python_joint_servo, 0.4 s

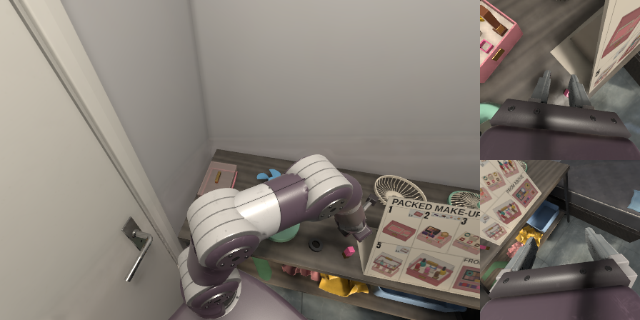R joints 93 -16 36 138 88 47 29, 211 -426 262, 71 -27 -65, -35 -94 0, 94. L joints -26 15 58 76 58 -4 125, 513 -19 126, 52 -20 -83, -37 -93 -1, 37. Torso joints 732. Base. Head 42 46. Camera 1 52 809, 52 46 -72, 66 -75 0
right.servo_j([1.619, -0.279, 0.628, 2.411, 1.541, 0.814, 0.505])
right.gripper.move(0.094)
left.servo_j([-0.452, 0.254, 1.010, 1.320, 1.013, -0.061, 2.186])
left.gripper.move(0.037)
torso.move(0.732)
base.move(0.000, 0.000, 0.000)
head.move(0.726, 0.803)

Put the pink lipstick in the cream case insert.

left.servo_j([-0.482, -0.028, 1.535, 0.996, 1.116, 0.081, 1.903])
